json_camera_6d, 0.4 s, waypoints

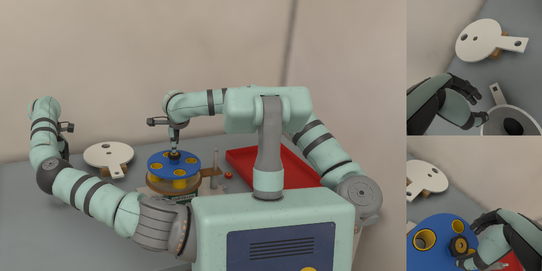R -90 31 1286, -5 89 46, -2 -46 89, 50, tips 12 8 105, 20 70 106, 6 70 105. L -457 91 1328, 1 99 10, 2 10 -99, 22, tips 13 -21 104, 20 -56 105, 5 -56 106. Base. Camera 812, 5 -89 -45
{"right": {"position": [-0.090, 0.031, 1.286], "rotation": [-0.999, -0.033, -0.039, -0.020, -0.461, 0.887], "gripper": 0.050, "thumb": [0.012, 0.008, 0.105], "index": [0.020, 0.070, 0.106], "middle": [0.006, 0.070, 0.105]}, "left": {"position": [-0.457, 0.091, 1.328], "rotation": [1.000, -0.008, 0.020, 0.021, 0.101, -0.995], "gripper": 0.022, "thumb": [0.013, -0.021, 0.104], "index": [0.020, -0.056, 0.105], "middle": [0.005, -0.056, 0.106]}, "base": [0.000, 0.000, 0.000]}

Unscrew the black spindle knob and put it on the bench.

{"right": {"position": [-0.090, 0.031, 1.285], "rotation": [-0.999, -0.033, -0.039, -0.020, -0.461, 0.887], "gripper": 0.050, "thumb": [0.012, 0.007, 0.105], "index": [0.020, 0.070, 0.106], "middle": [0.006, 0.070, 0.105]}, "left": {"position": [-0.457, 0.085, 1.327], "rotation": [1.000, -0.006, 0.022, 0.022, 0.100, -0.995], "gripper": 0.022, "thumb": [0.013, -0.022, 0.104], "index": [0.021, -0.057, 0.106], "middle": [0.005, -0.057, 0.106]}, "base": [0.000, 0.000, 0.000]}
